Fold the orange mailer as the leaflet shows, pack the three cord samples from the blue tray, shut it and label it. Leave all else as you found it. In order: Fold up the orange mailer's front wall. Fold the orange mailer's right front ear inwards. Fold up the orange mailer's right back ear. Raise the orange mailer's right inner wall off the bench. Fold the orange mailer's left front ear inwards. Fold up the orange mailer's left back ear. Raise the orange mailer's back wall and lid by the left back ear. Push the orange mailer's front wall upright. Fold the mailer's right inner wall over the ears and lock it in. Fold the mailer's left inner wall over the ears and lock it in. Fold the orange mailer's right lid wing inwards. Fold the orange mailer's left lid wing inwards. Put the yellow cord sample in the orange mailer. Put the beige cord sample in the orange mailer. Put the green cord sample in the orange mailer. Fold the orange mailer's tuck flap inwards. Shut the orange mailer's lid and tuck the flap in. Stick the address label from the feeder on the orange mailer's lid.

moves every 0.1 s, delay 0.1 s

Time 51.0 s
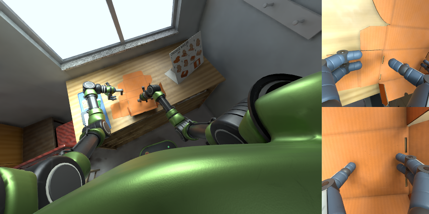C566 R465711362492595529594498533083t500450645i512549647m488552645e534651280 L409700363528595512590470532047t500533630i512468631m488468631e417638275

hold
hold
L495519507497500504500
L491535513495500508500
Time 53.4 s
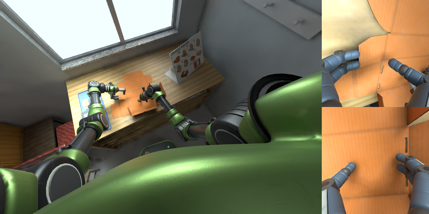C566 R465711362492595529594498533083t500451645i512549647m488552645e534651281 L412704370531594512588466532051t500533630i512465631m488465631e415632283

L527474509507500482500
L531479511506500483500i500506499m500507500
L533487511505500485500
L531494511505500489500i500501501m500501502
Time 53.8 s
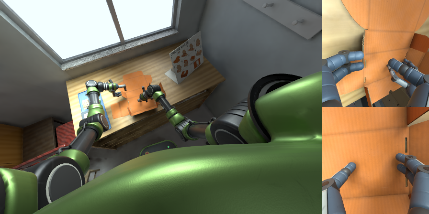C566 R465711362492595529594498533083t500450645i512549647m488552645e534651281 L421696373548586518581449529043t500533630i512472629m488473629e416633283

L523502508508500498500i500499502m500498502
L515508505510500508500i500498502m500496502
L512513504507499514500i500497501m500494502
L513515505502499516500i500497501m500495502
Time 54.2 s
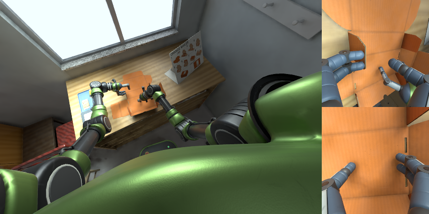C566 R465711362492595529594498533083t500450645i512549647m488551645e534651280 L427697375547585524581448525044t500533630i512471630m488472630e418635281

L520517508498498514500i500497500m500496501
L526518510497499511500
L528522510497499509500
L526523509498499507500
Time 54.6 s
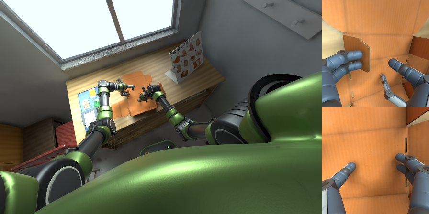C566 R465711362492595529594498533083t500450645i512549647m488551645e534651280 L433703377533591524588461527048t500533630i512468631m488467631e424638280

L520524507498499506500
L514522505498499505500
L508516504m500501499
L502506502499499502500
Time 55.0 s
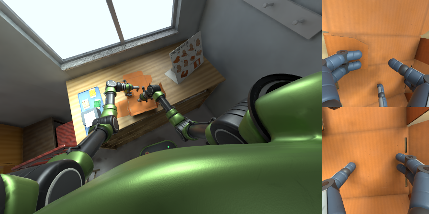C566 R465711362492595529594498533083t500450645i512549647m488551645e534651280 L439711380526594522590468529048t500533630i512468631m488467631e428636283

L494491498499500503500
L485479494499499505500
L473476490497499510500
L464481487495498514500m500501501
